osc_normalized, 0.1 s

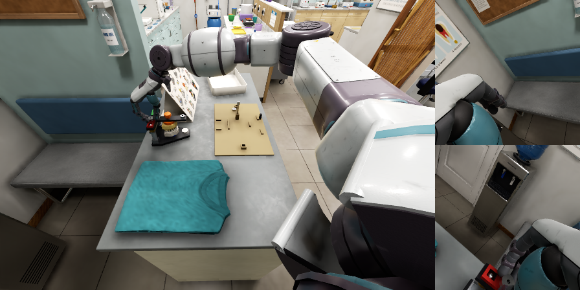R 787 -293 141, -1 -2 -100, 58 81 -2, 13, tips 21 41 153, 34 74 155, 9 76 154. L 721 175 467, 1 0 -100, -100 0 -1, 119, tips 22 14 152, 30 -130 154, 6 -130 154. Base. Head -47 45. Camera 169 -59 570, 48 -51 -71, -73 -68 0

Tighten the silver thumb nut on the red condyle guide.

[-0.004, 0.006, -0.001, 0.008, -0.005, -0.168, 1.00, 0.000, 0.000, 0.000, 0.000, 0.000, 0.000, 0.000, 0.000, 0.000, 0.000, 0.000, 0.000, 0.000, 0.000, 0.000, -1.00, 0.000, 0.000, 0.000, 0.000, 0.000, 0.000, 0.000, 0.000, 0.000, 0.000, 0.000, 0.000, 0.000, 0.000]
